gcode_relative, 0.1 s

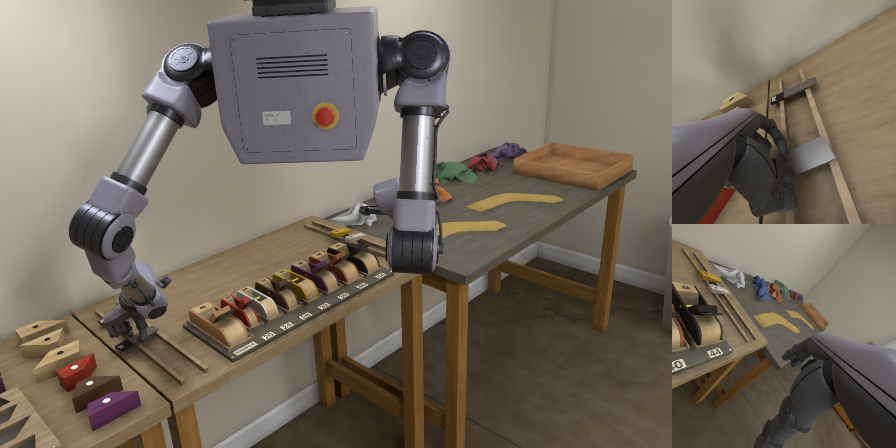R 330 -196 1021, 7 -13 -99, 94 -32 11, 96, tips 15 -12 123, 26 105 124, 5 106 125, -16 106 122, -40 102 103. L 108 509 867, 1 -6 -100, -39 -92 5, 15, tips 14 -25 110, 22 -65 110, 5 -45 63, -12 -43 56, -28 -40 51. Base. Camera -1124 -194 1698, 91 12 -39, 10 -99 -6

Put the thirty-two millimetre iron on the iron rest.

T2 G91 G1 X0.0 Y0.0 Z0.0 A0.0 B0.0 C0.0 S12.6
T2 M100 (thumb) -1.5 10.0 4.5
T2 M100 (index) 0.5 -8.9 4.5
